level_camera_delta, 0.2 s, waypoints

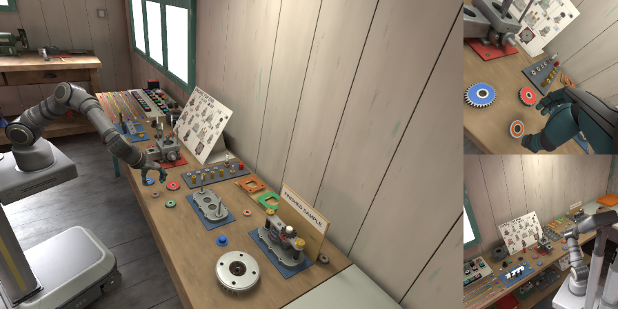R -256 650 852, 0 100 0, 86 0 51, 45, tips 13 11 105, 20 68 105, 5 68 105. Base. Camera 726, 4 51 86, 100 -8 0

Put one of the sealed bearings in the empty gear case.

R500514501500500500501t499500500i500500500m500500500
